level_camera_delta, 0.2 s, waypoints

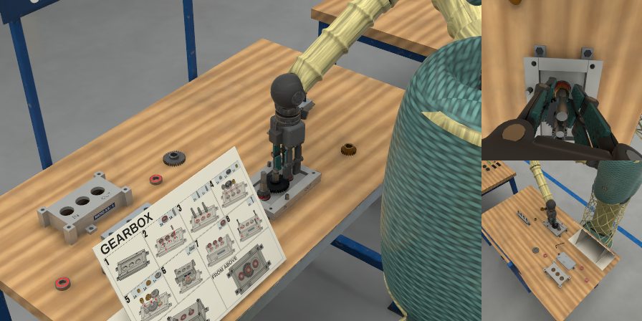R 95 1189 1546, 0 100 0, 59 0 -81, 30. Base. Camera 1242, -1 60 80, 100 2 0

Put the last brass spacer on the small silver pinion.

R504485503 B500500500
